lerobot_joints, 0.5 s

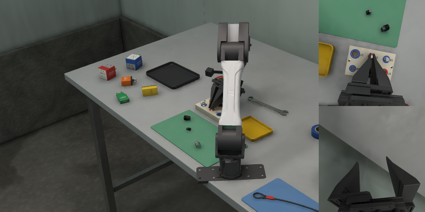R joints 0 29 71 84 89 3, 398 -296 114, -7 2 -100, 5 100 2, 75. L joints 8 44 75 84 111 -40, 398 339 36, -30 40 -86, 80 61 0, 6. Camera -1198 371 964, 86 8 -50, 4 -100 -9
{"right_j1.pos": -0.2, "right_j2.pos": 28.6, "right_j3.pos": 71.0, "right_j4.pos": 84.2, "right_j5.pos": 88.9, "right_j6.pos": 2.6, "right_grip.pos": 100, "left_j1.pos": 8.2, "left_j2.pos": 43.5, "left_j3.pos": 75.5, "left_j4.pos": 83.5, "left_j5.pos": 110.6, "left_j6.pos": -40.3, "left_grip.pos": 8}

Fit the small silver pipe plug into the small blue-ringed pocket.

{"right_j1.pos": -0.2, "right_j2.pos": 28.6, "right_j3.pos": 71.0, "right_j4.pos": 84.2, "right_j5.pos": 88.9, "right_j6.pos": 2.6, "right_grip.pos": 100, "left_j1.pos": 8.2, "left_j2.pos": 43.5, "left_j3.pos": 74.6, "left_j4.pos": 84.8, "left_j5.pos": 110.6, "left_j6.pos": -40.3, "left_grip.pos": 3}
